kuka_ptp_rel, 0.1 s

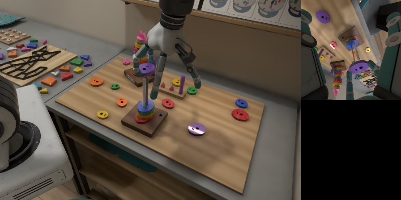R joints 5 3 115 9 67 -128, 474 4 235, -8 15 -99, -49 86 17, 137, tips 0 -118 127, 109 -36 131, 36 43 147, -36 41 147, -109 -36 131. Torso joints 677. Base. Camera 157 -409 570, 44 62 -65, 83 -56 3

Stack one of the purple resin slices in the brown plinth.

PTP_REL {A1 -0.02, A2 0.38, A3 0.43, A4 0.06, A5 -0.80, A6 -0.13}
GRIP(122.2)
